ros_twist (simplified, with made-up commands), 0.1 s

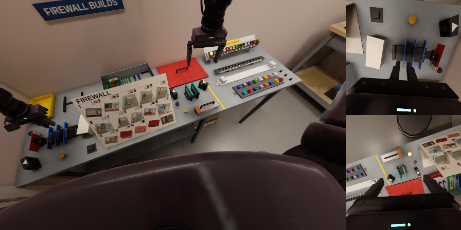R 537 -207 337, 0 0 -100, 0 100 0, 110. L 459 548 133, 0 0 -100, -22 98 0, 17. Base. Camera 118 -8 664, 48 -8 -87, -17 -99 0

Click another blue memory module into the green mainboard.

right_twist: {linear: {x: -0.003, y: 0.010, z: 0.005}, angular: {x: 0.00, y: 0.00, z: 0.00}}
right_gripper: {position: 0.110}
left_twist: {linear: {x: -0.003, y: 0.008, z: -0.003}, angular: {x: 0.00, y: 0.00, z: 0.00}}
left_gripper: {position: 0.017}
cmd_vel: {linear: {x: 0.006, y: -0.004}, angular: {z: 0.00}}
